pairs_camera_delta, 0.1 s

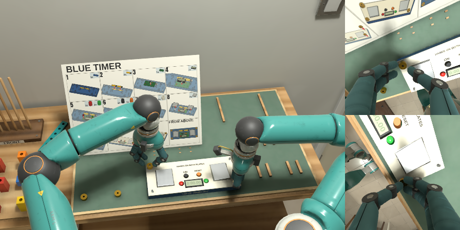R 193 192 1082, 0 65 76, 28 -73 63, 0, tips 0 -7 142, 12 10 145, -12 9 145. L -71 140 1107, -2 67 74, 95 25 -20, 20, tips 0 19 145, 12 -18 146, -12 -18 146. Base. Camera 985, 1 -67 -74

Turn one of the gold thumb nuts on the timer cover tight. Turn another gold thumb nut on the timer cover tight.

R: position x=+0 y=+0 z=+0 rotation rx=+0.1 ry=-0.1 rz=-0.1 thumb thumb_x=+0 thumb_y=+16 thumb_z=-8 index index_x=+0 index_y=-15 index_z=-7 middle middle_x=+0 middle_y=-15 middle_z=-7 | L: position x=+0 y=+0 z=+0 rotation rx=-0.3 ry=-18.2 rz=-19.9 grip=+1 thumb thumb_x=+0 thumb_y=+1 thumb_z=+1 index index_x=+0 index_y=+0 index_z=+0 middle middle_x=+0 middle_y=+0 middle_z=+0 | base forward=+0 left=+0 turn_left=+0.0
